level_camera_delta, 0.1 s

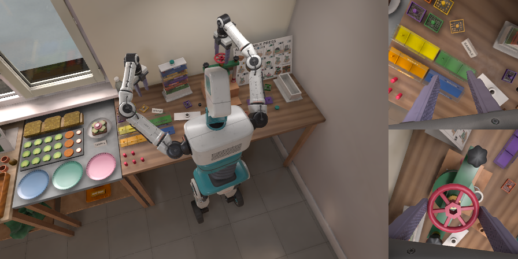R 124 1031 1228, 0 100 0, 53 0 -85, 98. L -384 1083 1000, 0 100 0, 57 0 82, 53. Base. Camera 1391, -5 84 54, 100 5 0

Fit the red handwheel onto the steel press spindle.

R500505500500500500492 L500500500 B500500500
